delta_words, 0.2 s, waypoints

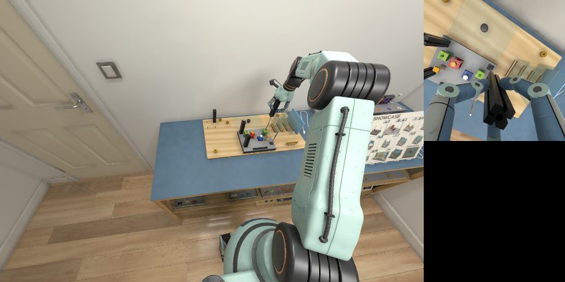R 361 531 639, -4 98 19, 99 2 14, 19, tips 0 -16 144, 16 8 145, -17 9 145. Base. Head -7 53. Camera 764, 0 80 60, 100 0 0

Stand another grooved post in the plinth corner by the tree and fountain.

R right 3 down 6 near 2 close 14t500511495i482493491m520492489 B501499500 E499497
